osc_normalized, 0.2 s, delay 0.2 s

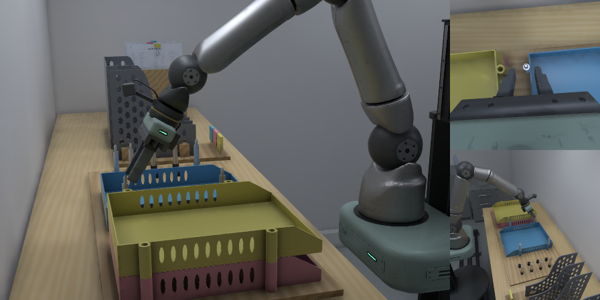R 617 13 135, 52 1 -86, 2 -100 0, 34. Camera 683 1134 468, -21 -94 -25, -97 22 -1

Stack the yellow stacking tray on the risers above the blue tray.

[-0.248, 0.100, 0.020, 0.008, 0.018, 0.008, 0.39]
